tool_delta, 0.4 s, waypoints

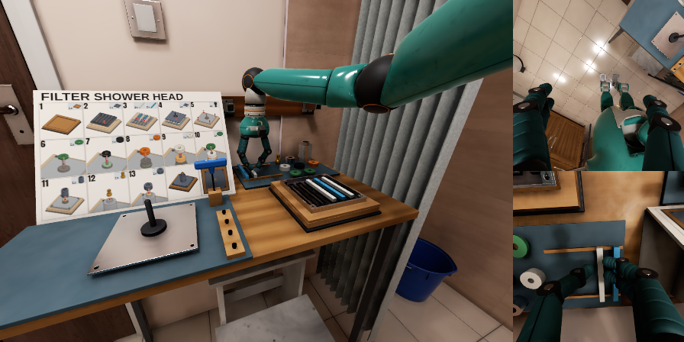R -7 197 550, -2 100 0, -95 -2 -32, 12, tips 0 -15 146, 12 14 147, -12 14 147. L -298 -138 -91, 0 100 0, 62 0 78, 126, tips 0 75 145, 12 -74 147, -12 -74 147. Base. Head -52 22. Camera 251, 0 37 93, 100 0 0

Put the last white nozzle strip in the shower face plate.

R499498520499499500501t500500500i500500500m500500500 L500500500 B500500500
